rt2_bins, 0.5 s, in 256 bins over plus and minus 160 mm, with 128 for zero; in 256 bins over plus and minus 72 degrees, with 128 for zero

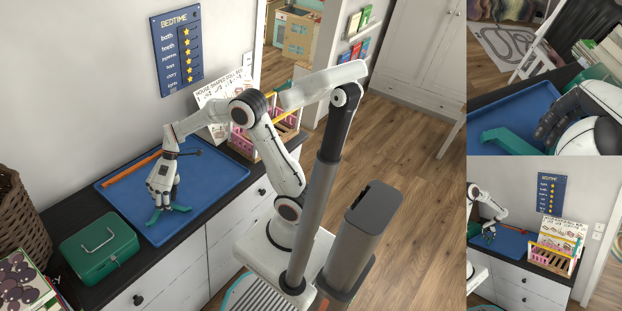R 522 188 46, 0 1 -100, -39 92 0, 29, tips 22 41 177, 33 92 178, 9 92 178, -14 57 93, -30 55 85. Base. Camera -237 675 1086, 49 -57 -67, -75 -66 2

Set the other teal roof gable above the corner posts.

0 128 128 113 128 128 128 200 128 128 128 128 128 128 128 128 128 128 128 128 128 128 128 128 128 128
